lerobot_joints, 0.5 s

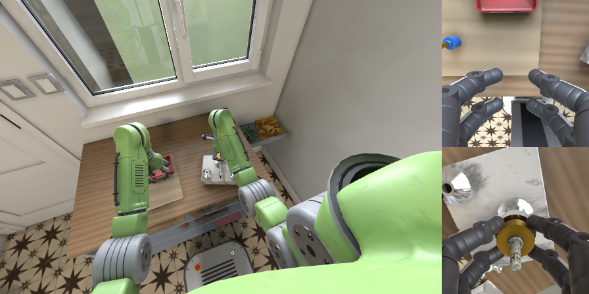R joints -4 0 47 63 124 143 161, 529 -169 119, 0 0 -100, 84 -55 0, 23, tips 18 -19 147, 18 20 147, -18 20 147, -18 -20 147. L joints -11 -22 86 49 120 148 -139, 474 124 191, 0 0 -100, 0 -100 0, 26, tips 18 21 147, 18 -21 147, -18 -21 147, -18 21 147. Torso joints 769. Base. Camera 103 -24 807, 56 -19 -81, -32 -95 0
{"right_j1.pos": -3.5, "right_j2.pos": 0.4, "right_j3.pos": 46.8, "right_j4.pos": 63.2, "right_j5.pos": 124.3, "right_j6.pos": 142.5, "right_j7.pos": 160.9, "right_grip.pos": 18, "right_thumb_x.pos": 18.5, "right_thumb_y.pos": -18.9, "right_thumb_z.pos": 147.1, "right_index_x.pos": 18.4, "right_index_y.pos": 19.7, "right_index_z.pos": 147.3, "right_middle_x.pos": -18.4, "right_middle_y.pos": 20.0, "right_middle_z.pos": 147.1, "right_ring_x.pos": -18.4, "right_ring_y.pos": -19.9, "right_ring_z.pos": 147.1, "left_j1.pos": -10.5, "left_j2.pos": -22.4, "left_j3.pos": 86.3, "left_j4.pos": 48.9, "left_j5.pos": 120.1, "left_j6.pos": 147.7, "left_j7.pos": -139.4, "left_grip.pos": 20, "left_thumb_x.pos": 18.4, "left_thumb_y.pos": 20.8, "left_thumb_z.pos": 146.6, "left_index_x.pos": 18.4, "left_index_y.pos": -21.0, "left_index_z.pos": 146.5, "left_middle_x.pos": -18.4, "left_middle_y.pos": -21.0, "left_middle_z.pos": 146.5, "left_ring_x.pos": -18.4, "left_ring_y.pos": 21.0, "left_ring_z.pos": 146.5, "t1.pos": 769.2, "forward.pos": 0.0, "left.pos": 0.0, "turn_left.pos": 0.0}

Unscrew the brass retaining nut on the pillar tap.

{"right_j1.pos": -3.6, "right_j2.pos": 0.4, "right_j3.pos": 46.9, "right_j4.pos": 63.1, "right_j5.pos": 124.3, "right_j6.pos": 142.5, "right_j7.pos": 160.4, "right_grip.pos": 0, "right_thumb_x.pos": 18.5, "right_thumb_y.pos": 12.0, "right_thumb_z.pos": 130.6, "right_index_x.pos": 18.4, "right_index_y.pos": -22.8, "right_index_z.pos": 121.3, "right_middle_x.pos": -18.4, "right_middle_y.pos": -22.4, "right_middle_z.pos": 121.2, "right_ring_x.pos": -18.4, "right_ring_y.pos": 22.3, "right_ring_z.pos": 121.6, "left_j1.pos": -10.5, "left_j2.pos": -22.4, "left_j3.pos": 86.3, "left_j4.pos": 49.0, "left_j5.pos": 120.1, "left_j6.pos": 147.7, "left_j7.pos": -139.4, "left_grip.pos": 20, "left_thumb_x.pos": 18.4, "left_thumb_y.pos": 21.1, "left_thumb_z.pos": 147.0, "left_index_x.pos": 18.4, "left_index_y.pos": -20.6, "left_index_z.pos": 146.9, "left_middle_x.pos": -18.4, "left_middle_y.pos": -20.6, "left_middle_z.pos": 146.9, "left_ring_x.pos": -18.4, "left_ring_y.pos": 20.6, "left_ring_z.pos": 146.9, "t1.pos": 769.2, "forward.pos": 0.1, "left.pos": -0.1, "turn_left.pos": 0.0}
